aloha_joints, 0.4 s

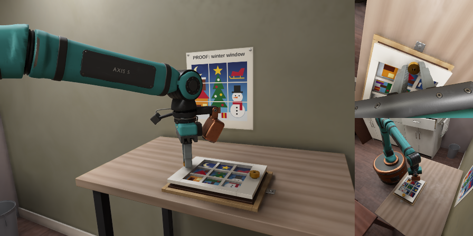R joints 33 22 82 0 75 27, 746 -438 51, 0 0 -100, 87 50 0, 25. Camera 93 -699 326, 90 39 -20, 39 -92 -6
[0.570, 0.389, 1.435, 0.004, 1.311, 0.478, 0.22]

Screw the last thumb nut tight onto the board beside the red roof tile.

[0.569, 0.388, 1.436, 0.002, 1.311, 1.444, 0.15]
